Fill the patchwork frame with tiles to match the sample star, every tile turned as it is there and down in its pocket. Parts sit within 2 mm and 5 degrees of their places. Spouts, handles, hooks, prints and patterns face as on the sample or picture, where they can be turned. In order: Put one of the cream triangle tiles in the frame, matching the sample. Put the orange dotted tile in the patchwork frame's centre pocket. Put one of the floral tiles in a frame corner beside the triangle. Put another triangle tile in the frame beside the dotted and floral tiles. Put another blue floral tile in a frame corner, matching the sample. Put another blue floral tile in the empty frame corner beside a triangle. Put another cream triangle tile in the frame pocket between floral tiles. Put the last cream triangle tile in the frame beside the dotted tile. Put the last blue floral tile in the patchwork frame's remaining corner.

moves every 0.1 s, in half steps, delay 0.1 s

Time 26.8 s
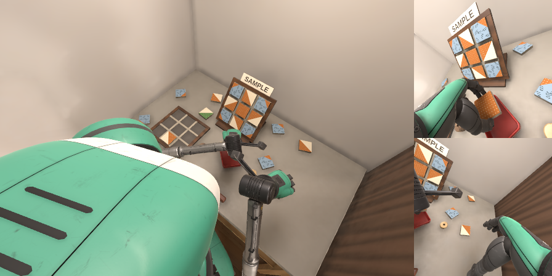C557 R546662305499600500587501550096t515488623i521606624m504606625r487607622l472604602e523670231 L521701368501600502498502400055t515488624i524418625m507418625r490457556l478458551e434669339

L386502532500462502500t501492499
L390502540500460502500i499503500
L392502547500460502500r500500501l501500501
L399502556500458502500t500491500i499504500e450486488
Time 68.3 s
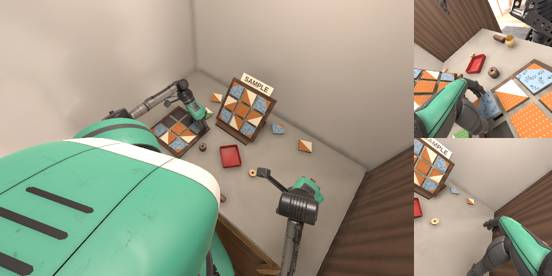C557 R562657297500600500575500566096t515488623i521606624m504606625r487607622l472604602e539665219 L484712404500600497426502567055t515487624i523418625m507418625r490457556l478459551e421648360

L503510505
L500516502
L500514500
L500508500
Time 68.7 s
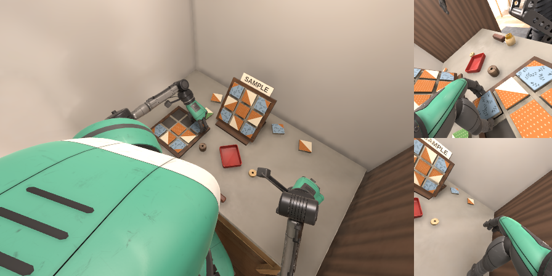C557 R562657297500600500575500566096t515488623i521606624m504606625r487607622l472604602e539665219 L484715405501600497426503567055t515487624i523418625m507418625r490457556l478459551e422649360

hold
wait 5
L500500498t500495500i500503500m500503500
L500498498t501500500i500501500m500501500
Lt500501500i500499500m500499500
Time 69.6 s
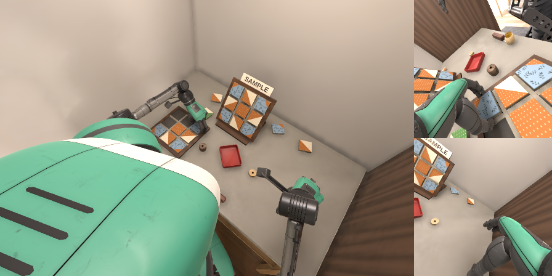C557 R562657297500600500575500566096t515488623i521606624m504606625r487607622l472604602e539665219 L484715405501600497426503568056t515488624i523417625m507417625r490457556l478459551e422649360

Lt500501500i500498500m500498500
L500494500t500501500i500497500m500497500
L500490500t500502500i500497500m500497500
L500480500t500508500i500493500m500493500r500501502l501501503
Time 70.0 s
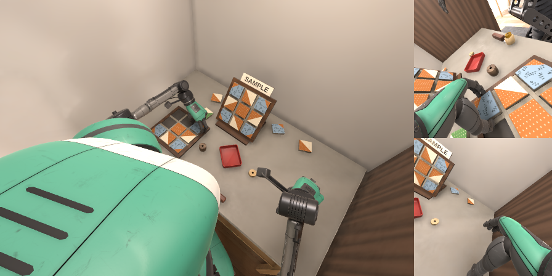C557 R562657297500600500575500566096t515488623i521606624m504606625r487607622l472604602e539665219 L484715405501600497426503567060t515490624i523415626m507415625r490457556l478459551e422649360

L496468499500502500500r500502506
L484452496500506500500l501502504
L468440489502512500500l500501505
L452426483502518500500r500500502
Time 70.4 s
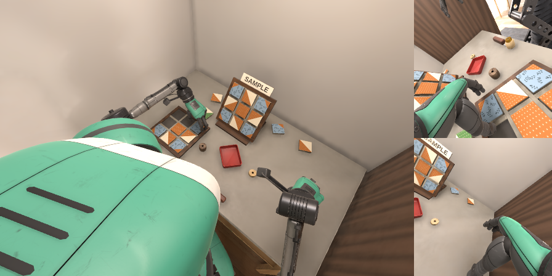C557 R562657297500600500575500566096t515488623i521606624m504606625r487607622l472604602e539665219 L482707404501600497428503570074t515497624i523409626m507409625r490459562l479461555e417646360

L439416478502522501500r500500502l500500503
L430412476500526502500r500500502
L428416477500526502500r500500502
L435428479500524502500r500500502l501500501e456466488
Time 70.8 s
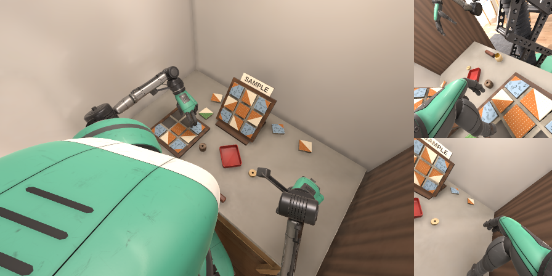C557 R562657297500600500575500566096t515488623i521606624m504606625r487607622l472604602e539665219 L469689400501600499441501580074t515498624i523408626m507409625r490459564l478461559e406639358

L446442481500520502500e459458494
L462458487500516502500e470464497
L476472494500510500500e483476498
L489486497
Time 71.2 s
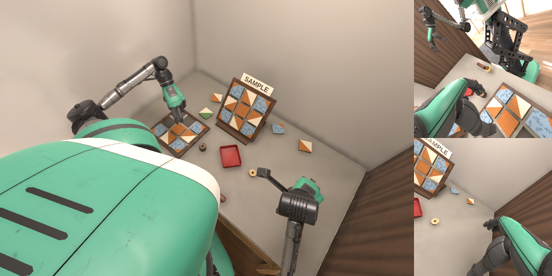C557 R562657297500600500575500566096t515488623i521606624m504606625r487607622l472604602e539665219 L459678397501600500452500588074t515498624i523408626m507409625r490459566l479461560e399633356

hold
hold
hold
B500501499
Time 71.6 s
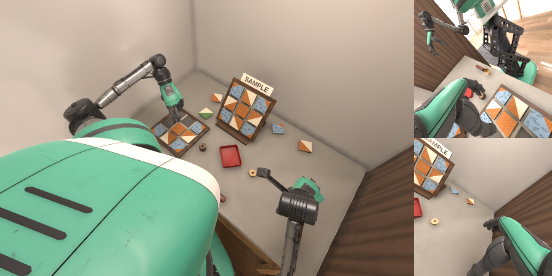C557 R562657297500600500575500566096t515488623i521606624m504606625r487607622l472604602e538665219 L458677397501600500453500588074t515498624i523408626m507409625r490459566l479461560e399632356

B497504492
B492510480
B486518466
B482525453
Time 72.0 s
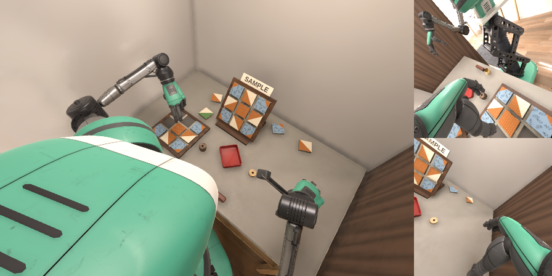C557 R560657294500600500579500562096t515488623i521606624m504606625r487607622l472604602e532665217 L462677398500600500457500590074t515498624i523408626m507409625r490459566l479461560e400632362

B478529444
B477532439
B477533438
B478531441
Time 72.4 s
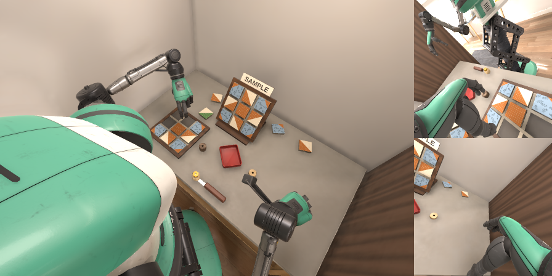C557 R549657285500600500588500547096t515488623i521606624m504606625r487607622l472604602e510665214 L471677405501600500473500596074t515498624i523408626m507409625r490459566l479461560e404632379

B480527447
B484522457
B489515470
B494507485
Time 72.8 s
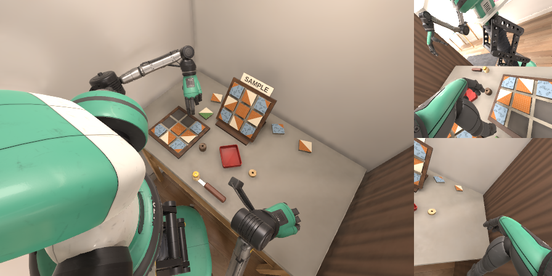C557 R541657280500600500593500536096t515488623i521606624m504606625r487607622l472604602e493665215 L479677409501600500486500599074t515498624i523408626m507409625r490459566l479461560e410632392

hold
hold
hold
hold
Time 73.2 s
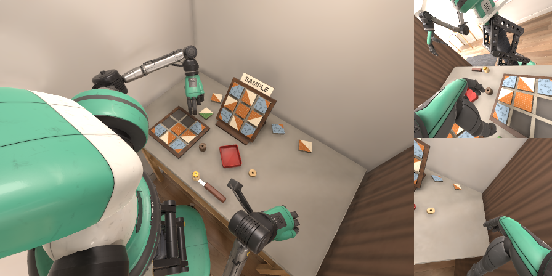C557 R542657279500600500594500535096t515488623i521606624m504606625r487607622l472604602e492665214 L480677408500600500487500599074t515498624i523408626m507409625r490459566l479461560e410632392

hold
hold
hold
hold
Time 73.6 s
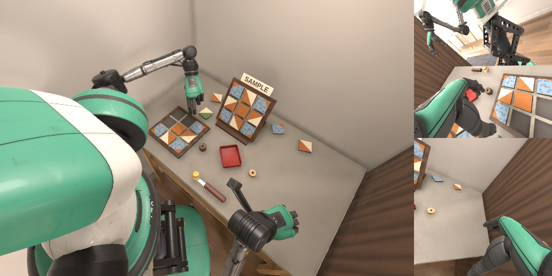C557 R541657280500600500594500535096t515488623i521606624m504606625r487607622l472604602e492665215 L480677409501600500487500599074t515498624i523408626m507409625r490459566l479461560e410632392

hold
R500506500 L500504500e503518495
R500518500e497522505 L500518500e510548489
R500536500e498540509 L500536500e515572484
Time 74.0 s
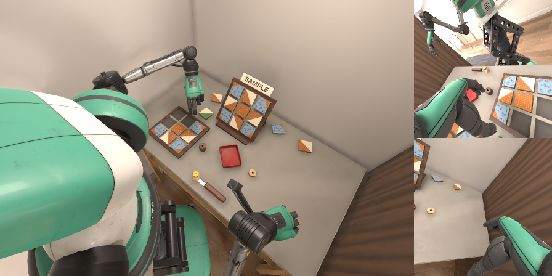C557 R542659279500600500594500535096t515488623i521606624m504606625r487607622l472604602e492667215 L480679409501600500487500599074t515498624i523408626m507409625r490459566l479461560e411636391

R500548500e498552507 L500548500e517582484
R500558500e495556503 L500556502e515580484
R500550500e498552507 L502548500e514570488
R500544500e502550508 L500544500e512562491
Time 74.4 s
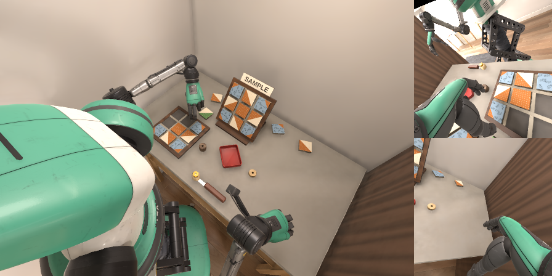C557 R542670279500600500594500535096t515488623i521606624m504606625r487607622l472604602e490678215 L480690409500600499487501599074t515498624i523408626m507409625r490459566l479461560e414653388

R500542500500500500500e504548507 L500542500e509558494
R500542500e504548507 L500542500500500502500e507552496
R500540500e504548509 L500540500e504546499
R500538500e504550509 L500538500500500500500e502542500
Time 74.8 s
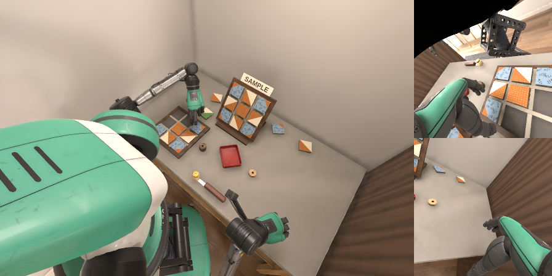C557 R542679279500600500594500535096t515488623i521606624m504606625r487607622l472604602e491689217 L480699409500600500487500599074t515498624i523408626m507409625r490459566l479461560e415664387

R500532500e510548514 L500532500e500542500
R498516500e510534516 L500516500e500530500
R498502500e505514511
Re499500502
